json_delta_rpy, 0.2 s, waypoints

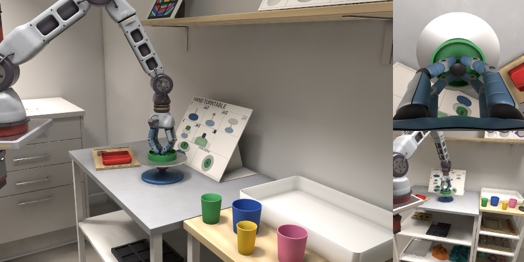R 722 111 110, 0 0 -100, -91 41 0, 7, tips 19 -12 146, 18 11 146, -18 10 146, -18 -12 146. Base. Camera 779 -1285 523, 5 97 -24, 100 -5 1

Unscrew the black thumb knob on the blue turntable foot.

{"arm": {"position": {"x": 0.2, "y": 0.0, "z": -0.1}, "rotation": {"roll": 0.0, "pitch": 0.0, "yaw": 24.4}, "grip": 0.00, "thumb": {"thumb_x": -0.4, "thumb_y": 2.1, "thumb_z": -0.3}, "index": {"index_x": 0.0, "index_y": -5.3, "index_z": -1.9}, "middle": {"middle_x": 0.0, "middle_y": -5.5, "middle_z": -2.0}, "ring": {"ring_x": 0.0, "ring_y": 5.3, "ring_z": -2.1}}}
